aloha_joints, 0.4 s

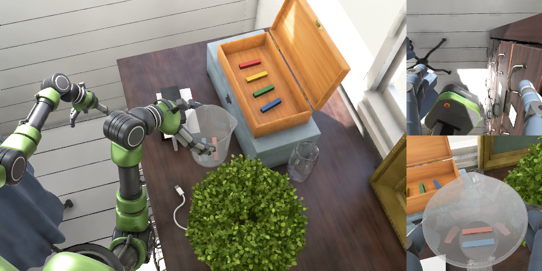R joints -16 26 130 143 95 -54, 573 -275 1173, 29 -81 -51, -93 -35 2, 110, tips 0 -63 146, 12 65 147, -12 62 147. L joints 6 40 45 39 -71 103, 721 222 754, 1 0 -100, 47 -88 1, 126, tips 0 75 145, 12 -74 147, -12 -74 147. Torso joints 571. Camera 3 -452 2152, 48 16 -86, 31 -95 0
[0.106, 0.695, 0.777, 0.686, -1.240, 1.799, 1.00, 0.000, 0.075, 0.145, 0.012, -0.074, 0.147, -0.012, -0.074, 0.147, -0.274, 0.453, 2.271, 2.496, 1.662, -0.950, 0.87, 0.000, -0.063, 0.146, 0.012, 0.065, 0.147, -0.012, 0.062, 0.147, 0.571]

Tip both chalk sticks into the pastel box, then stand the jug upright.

[0.106, 0.695, 0.777, 0.686, -1.240, 1.799, 1.00, 0.000, 0.075, 0.145, 0.012, -0.074, 0.147, -0.012, -0.074, 0.147, -0.261, 0.605, 2.140, 2.520, 1.789, -1.205, 0.75, 0.000, -0.037, 0.148, 0.012, 0.041, 0.150, -0.012, 0.039, 0.149, 0.572]
